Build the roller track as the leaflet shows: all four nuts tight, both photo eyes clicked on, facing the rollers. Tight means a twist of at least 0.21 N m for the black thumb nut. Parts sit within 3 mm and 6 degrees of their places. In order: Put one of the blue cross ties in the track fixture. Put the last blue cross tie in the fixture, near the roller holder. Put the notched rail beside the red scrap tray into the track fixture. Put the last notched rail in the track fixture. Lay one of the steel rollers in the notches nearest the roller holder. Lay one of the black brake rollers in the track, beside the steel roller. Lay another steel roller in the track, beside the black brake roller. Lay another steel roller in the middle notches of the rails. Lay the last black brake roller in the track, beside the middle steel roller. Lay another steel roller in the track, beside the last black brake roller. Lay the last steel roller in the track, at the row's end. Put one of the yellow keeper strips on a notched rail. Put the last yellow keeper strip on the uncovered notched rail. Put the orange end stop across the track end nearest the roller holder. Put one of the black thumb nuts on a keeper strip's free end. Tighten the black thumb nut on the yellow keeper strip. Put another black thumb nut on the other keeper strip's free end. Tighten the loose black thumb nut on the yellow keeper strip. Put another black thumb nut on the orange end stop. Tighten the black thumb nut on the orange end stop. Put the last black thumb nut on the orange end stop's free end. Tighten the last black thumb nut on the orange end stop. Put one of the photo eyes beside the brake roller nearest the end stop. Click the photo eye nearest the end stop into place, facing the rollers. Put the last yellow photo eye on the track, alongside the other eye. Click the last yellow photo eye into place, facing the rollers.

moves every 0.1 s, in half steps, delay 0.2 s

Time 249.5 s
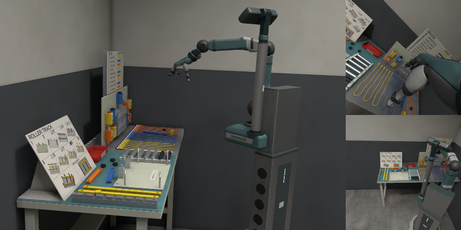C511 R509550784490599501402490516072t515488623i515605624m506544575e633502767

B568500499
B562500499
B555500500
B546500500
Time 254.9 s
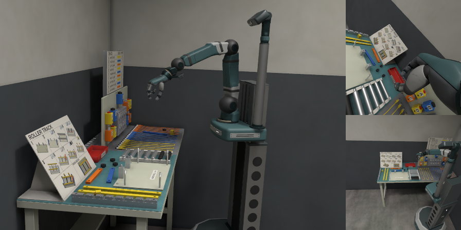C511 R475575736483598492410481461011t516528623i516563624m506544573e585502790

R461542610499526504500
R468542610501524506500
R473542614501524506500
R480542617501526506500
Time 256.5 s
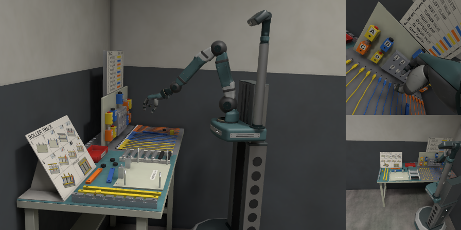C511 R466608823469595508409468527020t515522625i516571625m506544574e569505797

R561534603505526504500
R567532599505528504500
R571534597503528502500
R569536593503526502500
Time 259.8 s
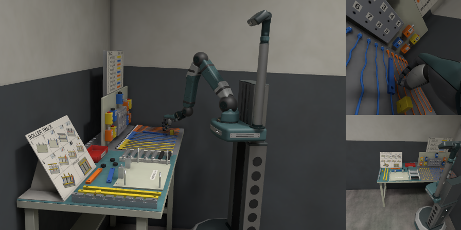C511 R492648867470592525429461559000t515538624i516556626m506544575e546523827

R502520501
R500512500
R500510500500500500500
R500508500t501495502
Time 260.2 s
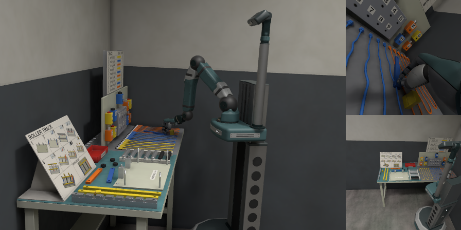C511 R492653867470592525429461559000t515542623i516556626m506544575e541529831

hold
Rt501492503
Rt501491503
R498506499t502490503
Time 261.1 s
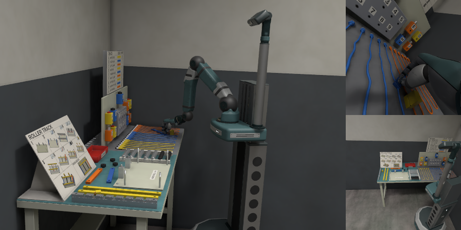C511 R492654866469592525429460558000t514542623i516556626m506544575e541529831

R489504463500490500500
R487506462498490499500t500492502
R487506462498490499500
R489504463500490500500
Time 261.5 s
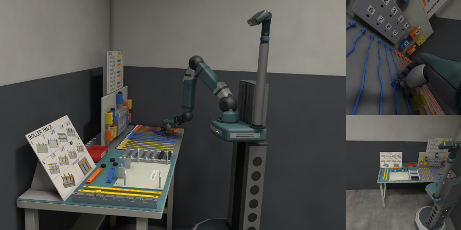C511 R490653859468592523426461554000t516536625i516556626m506544575e539529828

R489504463500492500500t502493502
R487506462500492500500
R487506462498490499500t503494501
R487508462498490499500
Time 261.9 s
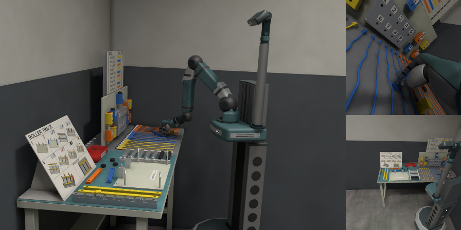C511 R487653852467592522423461549000t514537625i516556626m506544575e537528824

R487508462500490500500
R487506462500490500500t503492502
R489506463500492500500
R491496470497494500500
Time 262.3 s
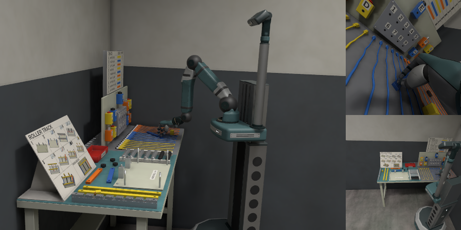C511 R485653845466592519419461544000t514539624i516556626m506544575e535528821

R495486481t505492502
R496470492500498500500
R500456497
R498452499t499503499
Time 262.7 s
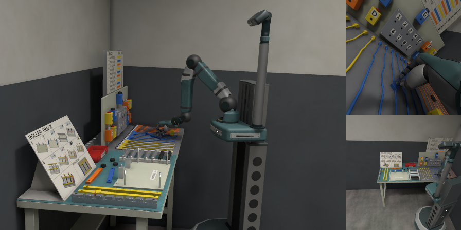C511 R483652839465592517418461541001t516534626i516556626m506544575e535527818

R498460499t497506499
R498474499t497506499
hold
hold
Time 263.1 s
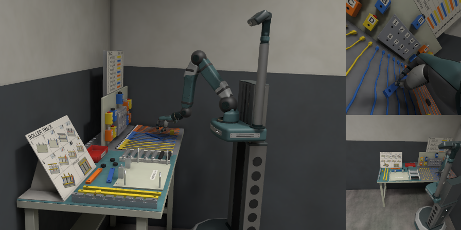C511 R483643839465592517417461541000t517534625i516556626m506544575e542520814

hold
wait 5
R505504504497502495500
R508508506494502488500
R515514510489504478500
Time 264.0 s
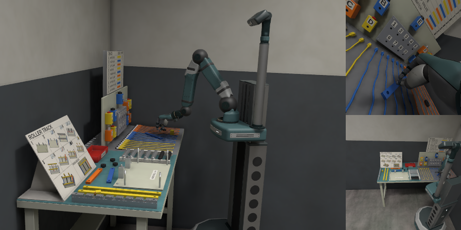C511 R483642839465592517417461541000t515538625i516556626m506544575e544519813

R520518513485506470500
R523520516482506465500
R523522516482506465500
R518528512484506472500
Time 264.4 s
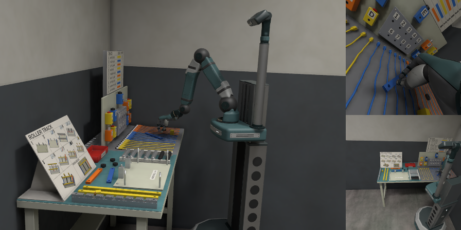C511 R486645841478597511414475545000t515538625i516556626m506544575e547517813

R514532511488504480500
R506536505494502488500
R498534499498498496500
R488522490500496500500
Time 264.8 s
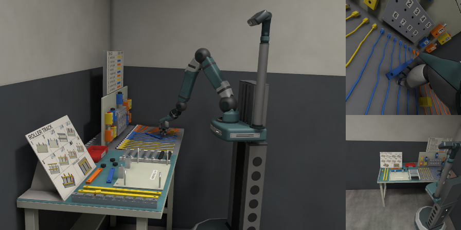C511 R491651843498600501413498550000t515538625i516556626m506544575e547517815

R480508484500494500500
R477500481500492500500
R475500480500492500500
R475500480500494500500
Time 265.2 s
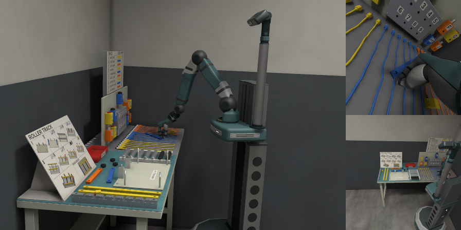C511 R489655841500600500412500548000t515538625i516556626m506544575e543520816

R475500480500494500500
R474500482500494500500
R474500484500494500500
R479500488500496500500
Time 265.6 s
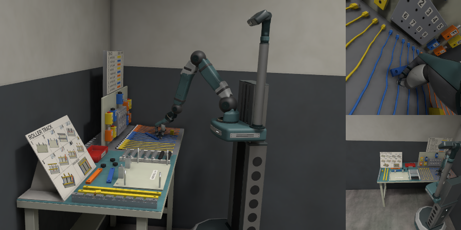C511 R484655837500600500410500543000t515538625i516555626m506544575e541521814

R485500490500496500500
R492500494
hold
hold
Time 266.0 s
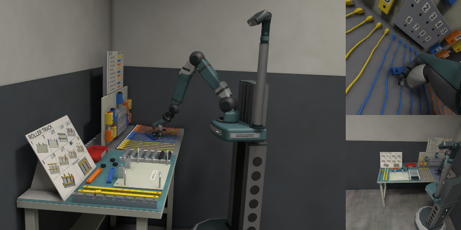C511 R480655835501600500408501540000t515538625i516555626m506544575e539522813

hold
R497500498
R491500495500498500500
R483500492500496500500
R478500490500496500500
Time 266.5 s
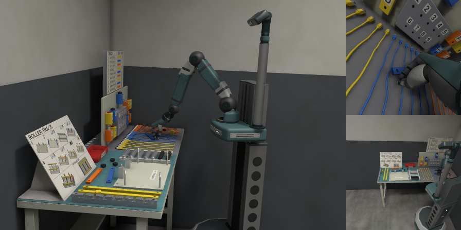C511 R479655834501600500408501540000t515538625i516555626m506544575e539522813

R473500489500496500500
R475500490500496500500
R481498492
R489492494502498501500
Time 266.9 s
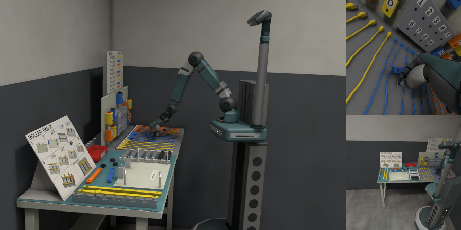C511 R475655833501600500407501537000t515538625i516555625m506544575e537523812

R494476498
R497462500503498500500
R495462509508490499500
R489470517514482498500
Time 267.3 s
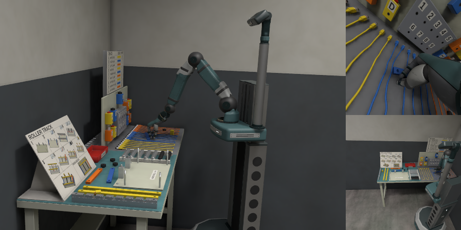C511 R472653832500600500406500535000t515538625i516555626m506544575e538522811

R484480523520476498500
R482484526524474499500
R482488529525472497500
R482488529525472497500
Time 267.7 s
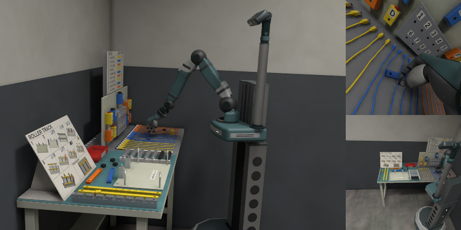C511 R470647835501600509403498525000t515538625i516555626m506544575e541519810

R482488529525472497500
R483490527527472498500
R483490527528474497500
R484490526525476497500
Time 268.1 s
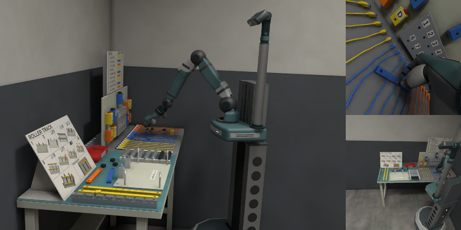C511 R467644841499596527400497505000t515538625i516555626m506544575e541520811

R488492521521480496500
R492494514514486498500
R495496509
R498498503503498500500
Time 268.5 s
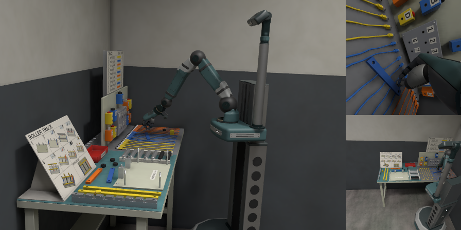C511 R463642847495590543401500488000t515538625i516555626m506544575e540521812

hold
hold
hold
Rt500489500i499512500
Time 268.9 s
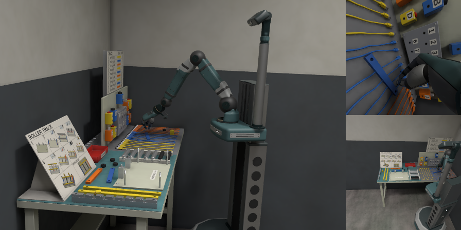C511 R463642848494589546401501485000t515538625i516555626m506544575e540521812

Rt500485500i499516500
hold
hold
hold
hold
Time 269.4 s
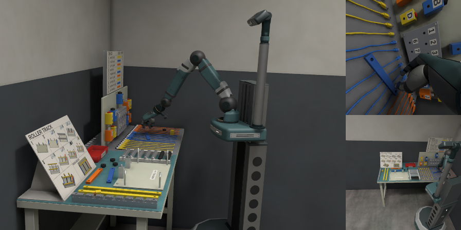C511 R463642848494589546401501485016t515525625i516569626m506544575e540521812

hold
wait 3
R503518500
R504548498504496501500
R504568498507494501500
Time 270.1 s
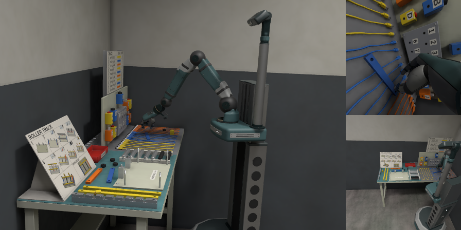C511 R463642848494589546401501485020t515523625i515571626m506544575e540521812

R501566498
R501546498
R501528498
R498514499
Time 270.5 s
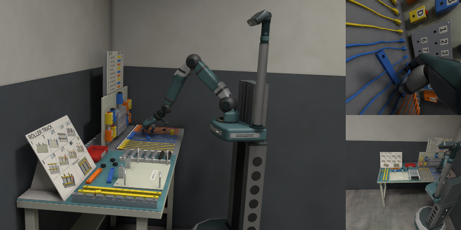C511 R463653848492587548402501482020t515523625i515571626m506544575e533527815

R500508500
Ri500501500
Rt501499499
hold
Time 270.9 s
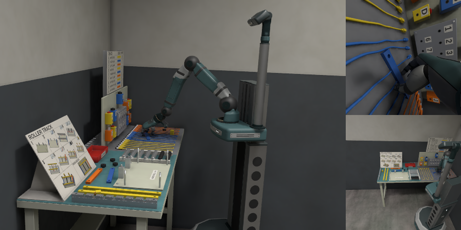C511 R463656848492587549402500482020t514523625i515570625m506544575e531529815

hold
Ri500502501
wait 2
Rt500504500i500496500
Ri500495500
hold
Rt501503501i501494500
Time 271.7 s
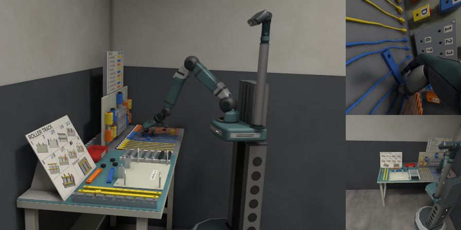C511 R463656848491587549402500482020t515522624i515570625m506544575e531529815

Rt500503501i501494500
Rt500504500i501493499
R503508502t500506500i501491499
Rt500506500
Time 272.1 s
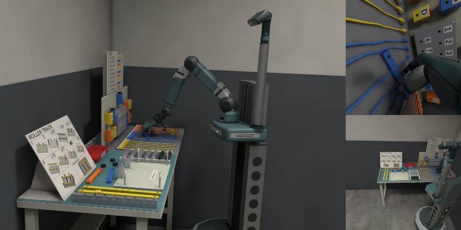C511 R463656847491587549402500482015t515526625i514568626m506544575e531529815

Rt501500500i501491499
Ri501490499
Ri501490499
hold
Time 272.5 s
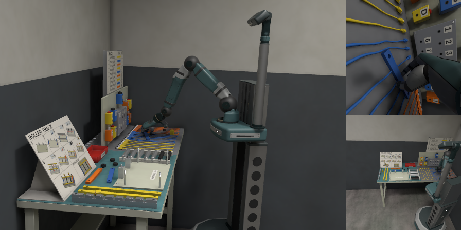C511 R462656847491587549402500482010t515530625i515566627m506544575e531529815

Rt500509498i502486496m500500498
Rt501517495i504479492m500500497
Rt502522493i505474490m500500497
Rm500500497
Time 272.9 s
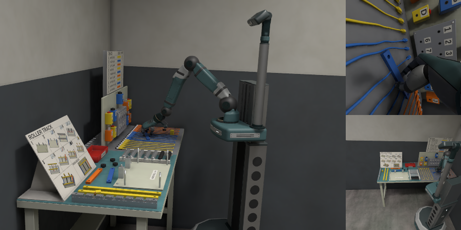C511 R462655847491587549402500482010t515529624i515564627m506544574e531529815

Ri503475490m500500497
Rm500500497
R507510498t502516495i501478492m500500497
R504502501t501514495i503481493m500500497
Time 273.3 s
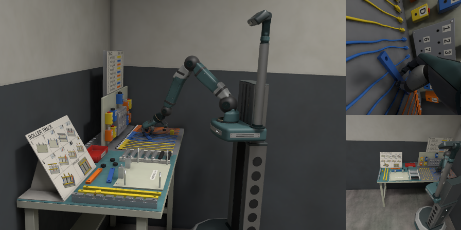C511 R462655848490587549402499482006t515532624i518563627m506544570e531529815

R504490501t501513496i503482494m500500497
R504472501t500512497i503483495m500500497
R500444503t500510497i502487496m500500497
R499418502t499506499i501491498
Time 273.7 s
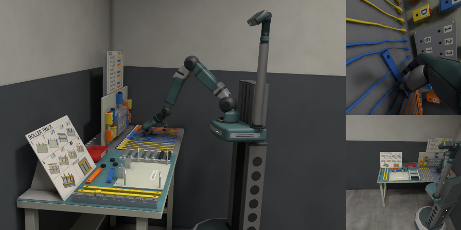C511 R463655848492587548402501482008t515530624i515562626m507544567e532529815

R500400500t499508498i501491497m500501499
R500396500i502490497
R500410500t500511497m500501499
R499432502i502489497
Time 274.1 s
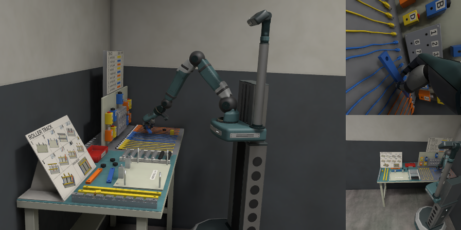C511 R463640848492587548402501482009t514529625i515561626m507544564e541520811

R499460502
R500482500
R500496500
hold
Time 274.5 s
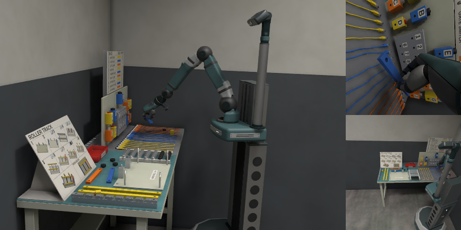C511 R463626848492587548402501482009t513529624i516561626m507545563e550513807

hold
hold
B500500503
B500500513
B500500528
